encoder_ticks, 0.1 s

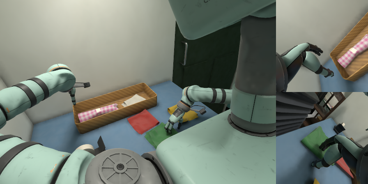R joints 39 53 -43 119 104 -73 -21, 373 -98 795, -1 10 -99, -9 99 10, 45, tips 12 4 104, 18 61 105, 4 62 105. L joints 94 81 -80 105 78 -67 76, 611 301 1002, 17 9 -98, -99 0 -17, 68, tips 13 1 105, 18 -80 105, 3 -80 105. Torso joints 197. Base. Camera -21 227 1370, 77 -31 -56, -42 -91 -8
2490,2645,1562,3396,3233,1222,1811,45,12,4,104,18,61,105,4,62,105,3121,2971,1143,3247,2930,1283,2917,68,13,1,105,18,-80,105,3,-80,105,197,0,0,2048

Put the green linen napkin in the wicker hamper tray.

2476,2635,1568,3387,3235,1236,1785,29,13,8,104,18,56,105,4,58,105,3121,2971,1143,3245,2931,1284,2916,69,13,1,104,18,-80,105,3,-80,106,196,0,0,2048
